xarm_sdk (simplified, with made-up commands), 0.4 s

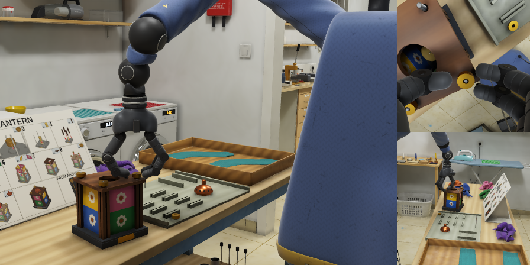R 597 95 157, -1 0 -100, -66 -75 1, 29, tips 0 -27 158, 15 24 160, -15 25 160. Camera -242 975 506, 58 -79 -19, -80 -59 2
arm.set_servo_cartesian([597.2, 94.9, 156.9, 179.6, 0.4, -41.6])
arm.set_gripper_position(161)
arm.move_thumb(0.0, -26.9, 158.0)
arm.move_index(15.2, 24.4, 159.7)
arm.move_middle(-15.2, 24.7, 159.6)

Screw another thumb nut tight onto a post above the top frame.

arm.set_servo_cartesian([595.7, 94.9, 157.7, 180.2, 0.4, 5.3])
arm.set_gripper_position(163)
arm.move_thumb(0.0, -27.4, 158.1)
arm.move_index(15.2, 24.5, 159.6)
arm.move_middle(-15.2, 25.2, 159.5)
